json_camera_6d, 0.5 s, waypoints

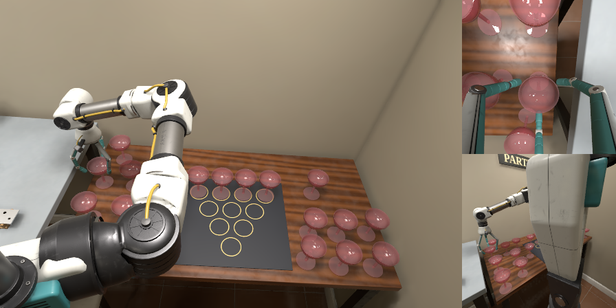R -505 46 1148, -7 71 70, -86 -41 32, 88, tips 0 -50 200, 44 25 200, -43 25 199. Base. Camera 1733, 7 -71 -70
{"arm": {"position": [-0.505, 0.046, 1.148], "rotation": [-0.511, 0.580, -0.634, -0.856, -0.407, 0.318], "gripper": 0.088, "thumb": [0.000, -0.050, 0.200], "index": [0.044, 0.025, 0.200], "middle": [-0.043, 0.025, 0.199]}, "base": [0.000, 0.000, 0.000]}

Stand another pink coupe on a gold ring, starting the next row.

{"arm": {"position": [-0.505, 0.046, 1.148], "rotation": [-0.511, 0.581, -0.634, -0.857, -0.406, 0.318], "gripper": 0.076, "thumb": [0.000, -0.045, 0.200], "index": [0.039, 0.022, 0.200], "middle": [-0.038, 0.022, 0.200]}, "base": [0.000, 0.000, 0.000]}
